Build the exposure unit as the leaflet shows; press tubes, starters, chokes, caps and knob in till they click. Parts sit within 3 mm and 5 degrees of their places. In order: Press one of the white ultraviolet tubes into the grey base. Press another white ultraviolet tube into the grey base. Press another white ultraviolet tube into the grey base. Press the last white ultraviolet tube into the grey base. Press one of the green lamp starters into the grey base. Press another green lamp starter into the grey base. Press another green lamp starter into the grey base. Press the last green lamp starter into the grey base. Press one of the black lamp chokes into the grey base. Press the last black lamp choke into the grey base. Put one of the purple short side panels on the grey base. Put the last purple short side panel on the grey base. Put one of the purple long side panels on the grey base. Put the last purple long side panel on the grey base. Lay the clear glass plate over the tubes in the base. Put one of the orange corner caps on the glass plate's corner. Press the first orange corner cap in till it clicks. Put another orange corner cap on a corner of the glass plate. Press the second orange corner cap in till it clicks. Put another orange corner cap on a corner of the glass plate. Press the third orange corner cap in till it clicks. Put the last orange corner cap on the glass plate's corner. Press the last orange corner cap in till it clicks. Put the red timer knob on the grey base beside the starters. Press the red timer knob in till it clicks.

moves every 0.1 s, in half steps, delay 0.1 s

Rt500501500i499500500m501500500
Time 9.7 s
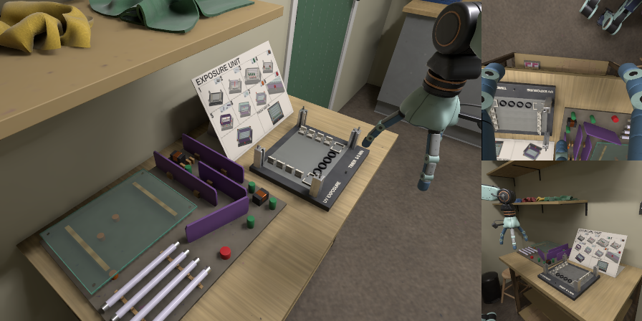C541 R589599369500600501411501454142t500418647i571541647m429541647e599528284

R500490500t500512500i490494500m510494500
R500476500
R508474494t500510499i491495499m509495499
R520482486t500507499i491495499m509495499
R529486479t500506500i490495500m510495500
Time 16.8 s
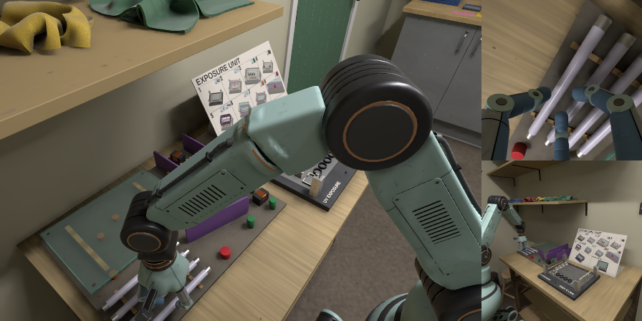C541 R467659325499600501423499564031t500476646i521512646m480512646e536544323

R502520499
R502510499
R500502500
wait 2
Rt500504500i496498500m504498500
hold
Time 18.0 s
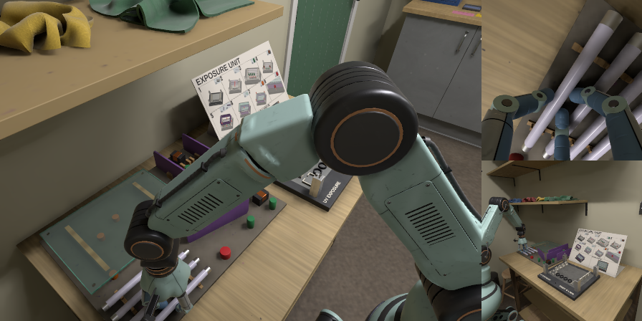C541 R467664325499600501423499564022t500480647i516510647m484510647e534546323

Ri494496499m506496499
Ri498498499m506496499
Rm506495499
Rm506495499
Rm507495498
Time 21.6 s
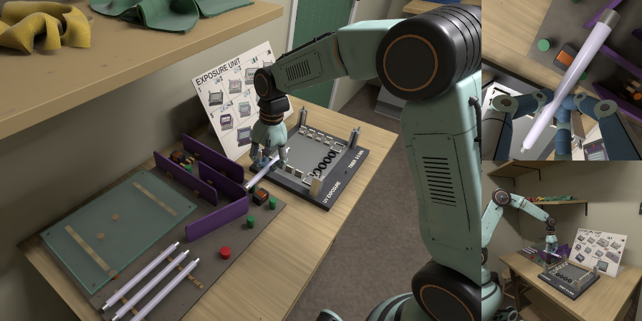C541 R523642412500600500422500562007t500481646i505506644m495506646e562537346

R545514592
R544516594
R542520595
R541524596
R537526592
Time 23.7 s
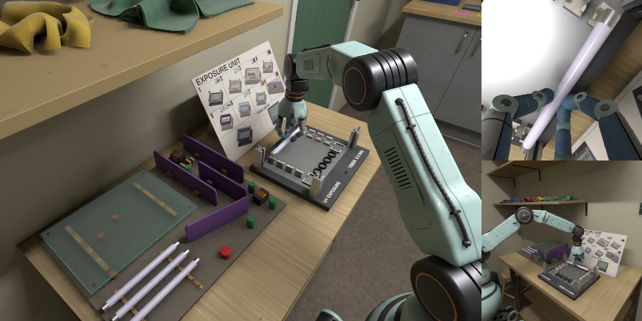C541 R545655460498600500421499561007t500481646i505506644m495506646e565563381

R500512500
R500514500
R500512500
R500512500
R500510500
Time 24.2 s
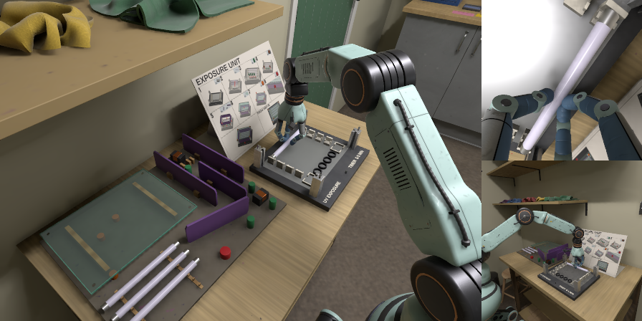C541 R545658460498600500421499561007t500481646i505506644m495506646e565564382

hold
hold
R500506500t500530482i472481472m533478466
R500510500t500533478i468479466m536476460
R500514500t500534477i468479465m537476458
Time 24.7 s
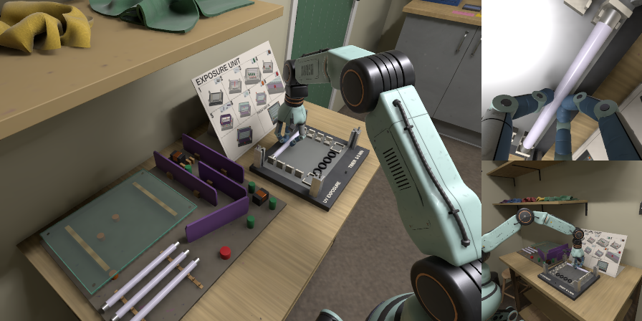C541 R545659460498600500421499561007t500481646i505505644m495506646e565565382

R500518500
R500522500
R498526501
R498530501
R498532501
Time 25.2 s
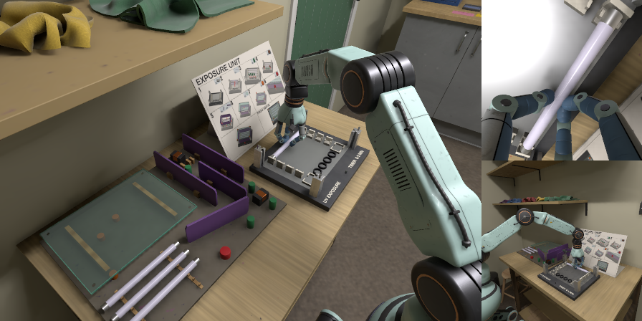C541 R545659460498600501421498561006t500482645i504506643m495506646e565565383

hold
R500532500
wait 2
R498524501t500529483i472481474m532478468
R498516501t500523488i478484481m527481476
R500510500t500518492i484488488m521485483
R500502500t500514494i488490492m516487488
R500498500t500512495i491492494m514489490
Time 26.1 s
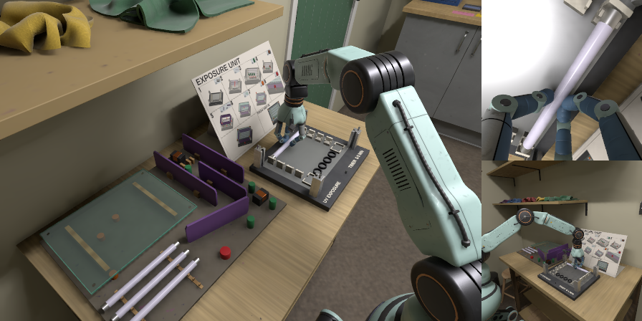C541 R545659460499600500421499561007t500481646i505506643m495506646e565565382

R500496500t500511496i492493495m512490491
R500496500t500510496i493494496m511491492
Rt500509496i494494496m510491493
Ri495495497m509492494
Rt500508497
Ri496495497m508492494
Rt500505498i500498499m503495496
Rt500500499i509503501m493501499
Rt500497500i514506502m486505500
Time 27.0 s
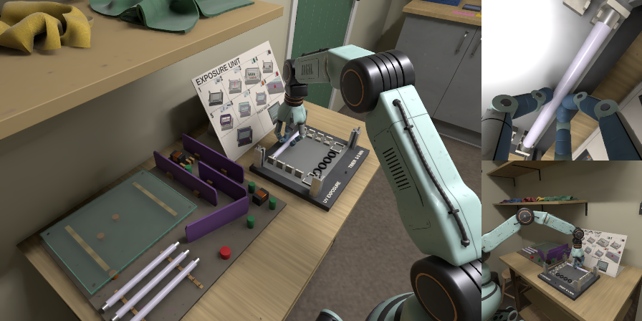C541 R544658460498600500421499561009t500480647i506506644m494506647e565565382

Rt500497500i514506502m485506501
R500500500t500497500m488505501
Rt500499500m495502501
Ri501500500m499500500
hold
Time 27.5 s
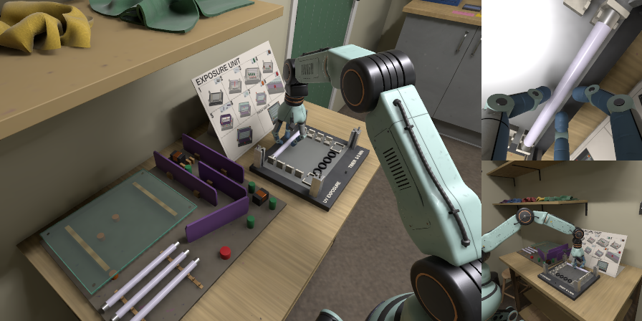C541 R544658460498600500421499561033t500476647i521512646m478512647e565565382

hold
R500498500
R500484500
R499472496
R493474479
R487480462
R480480444
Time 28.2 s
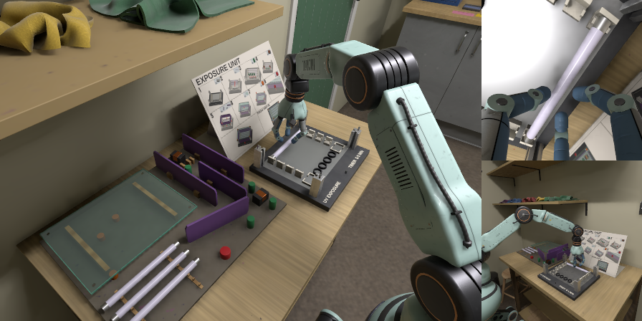C541 R544654459498600500421499561032t500476647i521512646m479512647e565562380

R474478428
R468476415499502498500
R462476404
R457478401
R455478402
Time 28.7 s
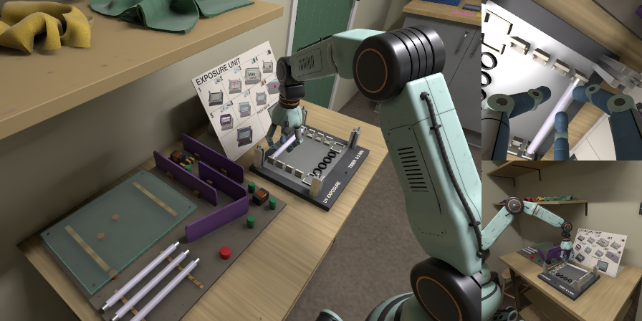C541 R536648438499600500421499562032t500476647i521512646m479512647e563547365

R452480402
R450484402499502498500
R447486404
R444488404
R442492405
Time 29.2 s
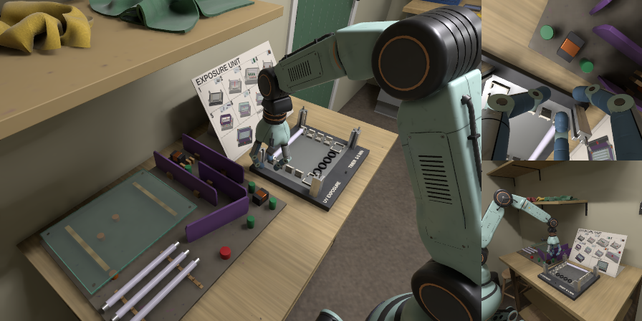C541 R523643411500600501422499562032t500476647i521512646m479512647e562537347

R439496405498502501500
R436500407
R436502410
R434506411499500498500
R432508411
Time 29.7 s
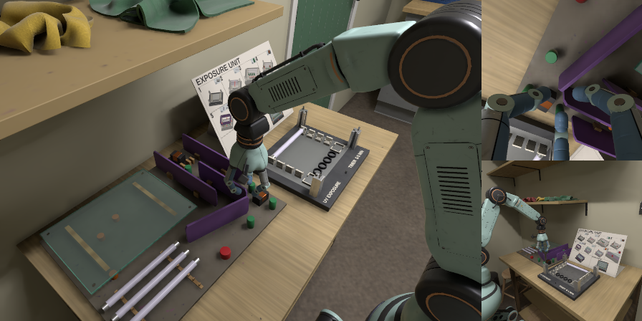C541 R506642386499600501422499563032t500476647i521512646m479512647e561533337

R430512412
R429514414
R428518417
R428520417
R430520418
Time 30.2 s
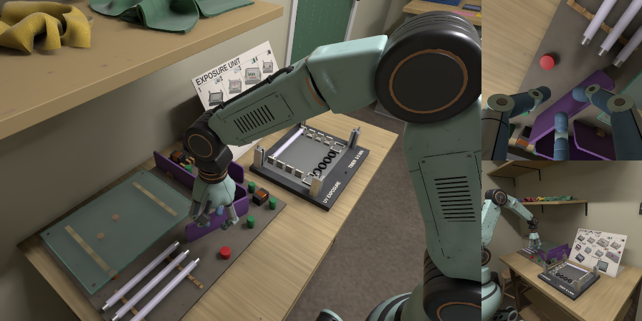C541 R487646362500600501422500563032t500476647i521512646m479512647e552536332

R430522418
R431522422
R435522424
R445522437
R457518448
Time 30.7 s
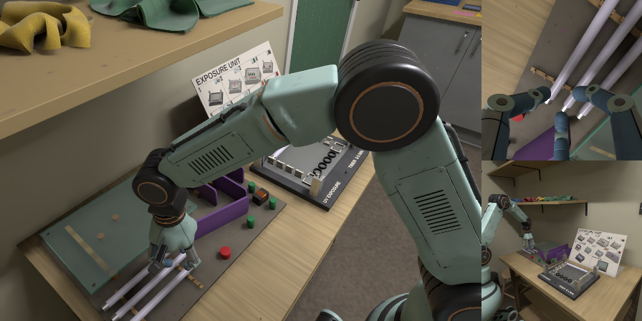C541 R468652340500600500422500563032t500476647i521512646m479512647e539542327

R467514460
R478512474
R489508486
hold
hold
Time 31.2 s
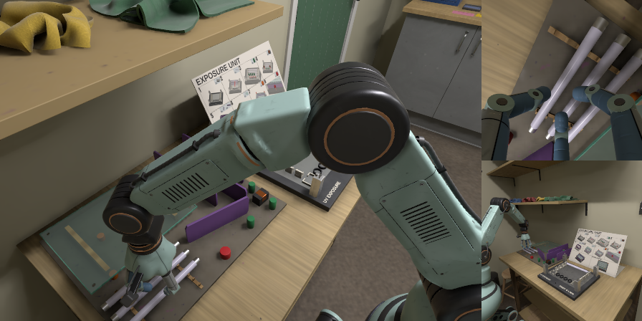C541 R460655331500600500422500563032t500476647i521512646m479512647e533547324

hold
R500512503501502502500
R500524503
R500530500
R500530500
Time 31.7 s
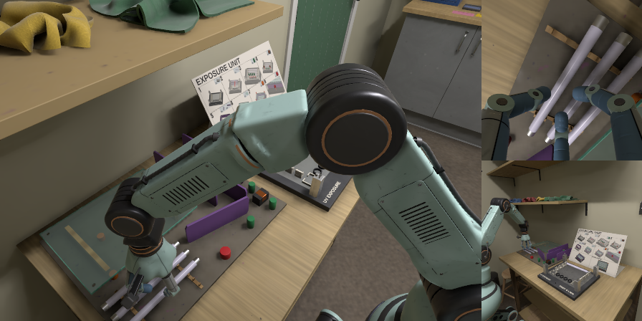C541 R460658331499600501423499564032t500476647i521512646m479512647e532548325

R500526500
R500520500
R500510500
hold
hold
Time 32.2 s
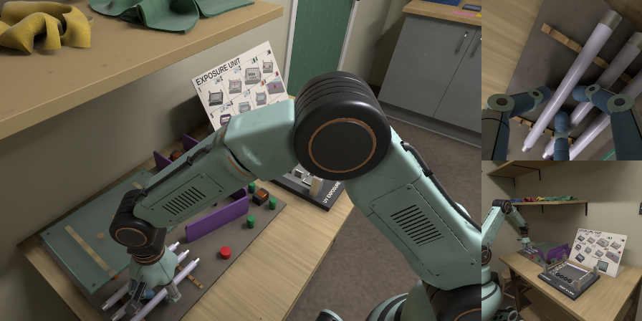C541 R460664331499600501423499564032t500476647i521512646m479512647e529550325

Rt500505500i496498500m505498500
hold
Rt500505500i496498500m505498500
Rt500505500i496498500m505497500
Rt500500499i496498500
Rt500500499i496497500m505496499
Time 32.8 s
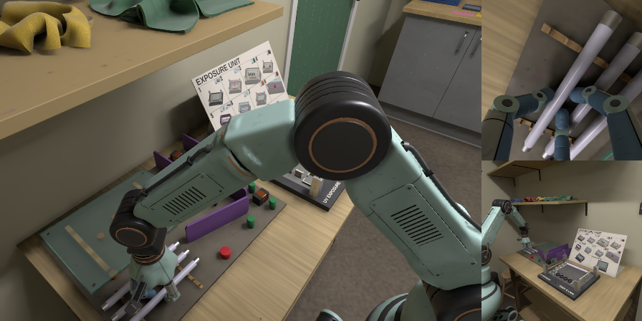C541 R460664331499600501423499564024t500480647i517510647m483510647e529550325

Ri495497500m506496499
Ri495497500
Rt500501500i495497500m505496500
Ri494496499m505496499
Ri494495499m506495499
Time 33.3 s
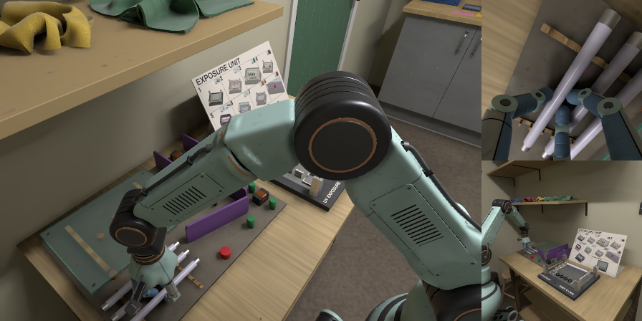C541 R460664331499600501423499564017t500479647i512508648m488508648e530550325

Ri493495498m507495498
Ri497497498m507495498
Rt500510496i488492493m512492493
Rt500518491i480486485m520486485
Rt500524487i473483478m526483477
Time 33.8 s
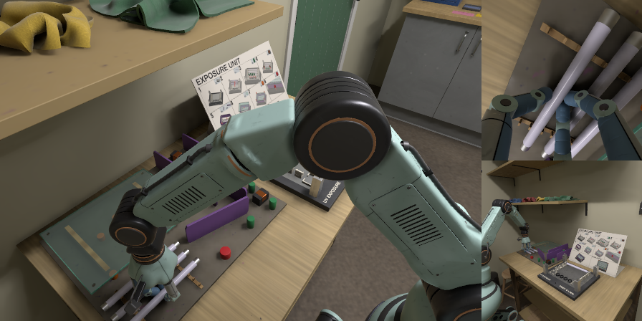C541 R460664331499600501423499564012t500479647i508507647m493506648e529550325

Rt500523488i475483479
Rm524483479
hold
hold
R502488499
R503478500
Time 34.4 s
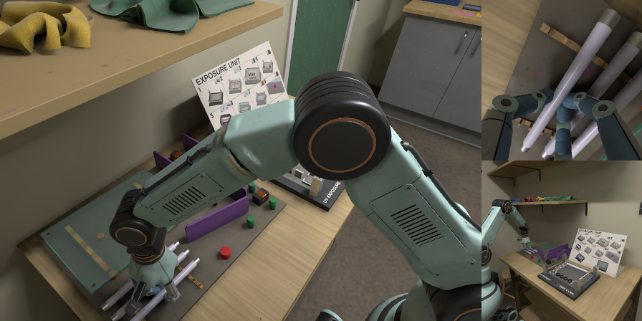C541 R460664331499600501423499564008t500480646i506506646m495506646e529550325

R510478510
R521484519
R532482533
R544478541
R556474552
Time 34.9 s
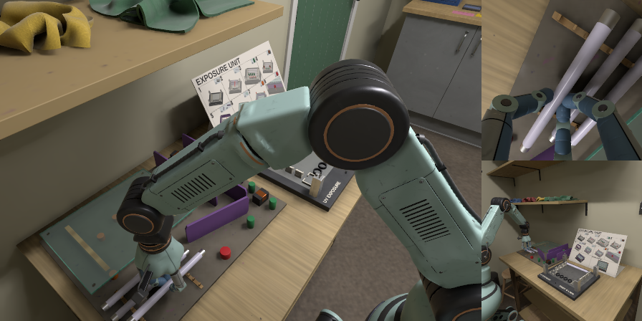C541 R464659335499600501423499564008t500480646i506506646m495506646e534546326

R564472561
R569472568
R571472571
R571472573
R571474576
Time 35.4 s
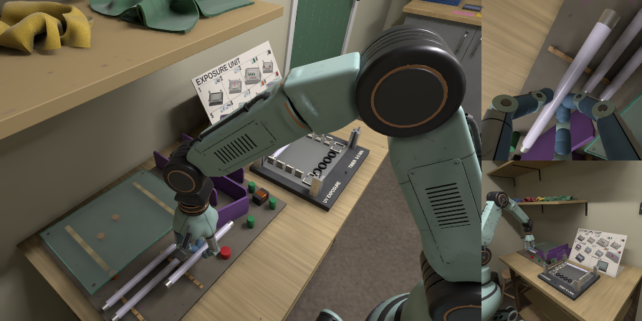C541 R482651352499600500423499564008t500480646i506506646m495506646e548537330

R569478578
R568480579
R568482579499498498500
R568484582
R565488584
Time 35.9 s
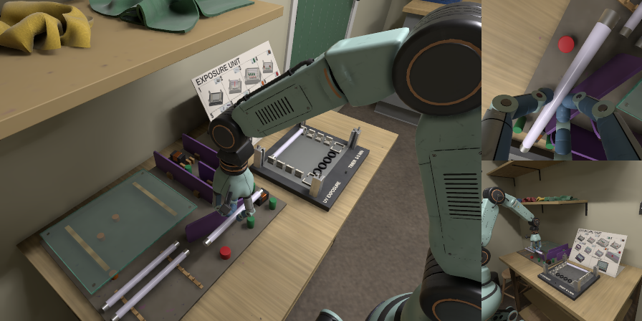C541 R501645373499600500423499563008t500480646i506506646m495506646e560533333

R563492585
R560494585
R560496588
R558500589
R558504589502498499500
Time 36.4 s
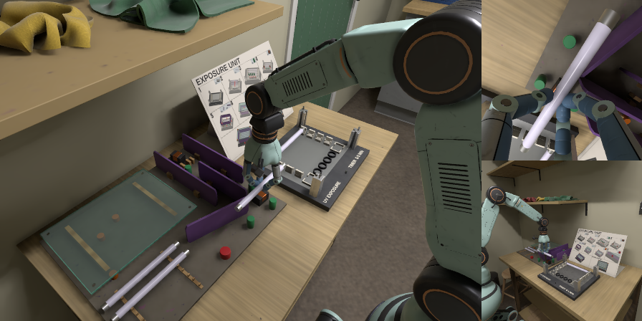C541 R518643396499600499422500563008t500480646i506506646m495506646e563533339

R556506589
R554510590
R552512592
R551514593
R548516593
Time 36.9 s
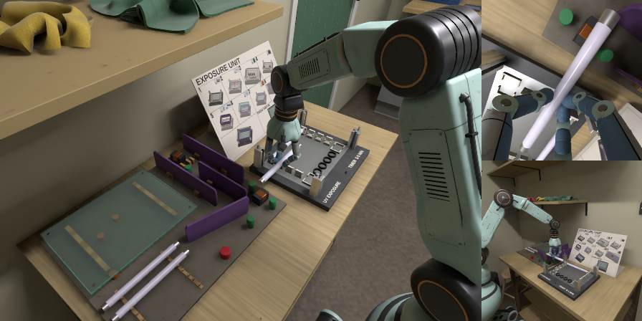C541 R532644418499600499422500562008t500480646i506506646m495506646e564539353

R547518591
R546520590503498500500
R540520583
R533520571
R526518556
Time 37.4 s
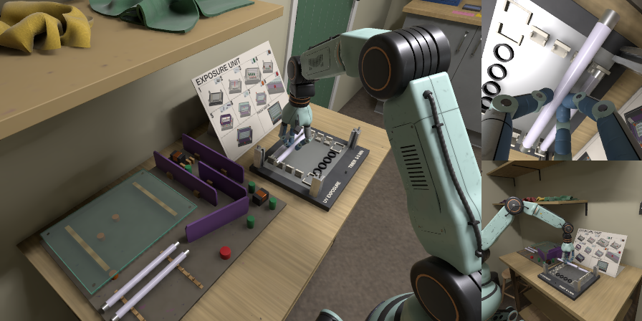C541 R546649445499600500421500562008t500480646i506506646m495506646e566550370

R519514542
R513512528
R506506513
R501502504
hold
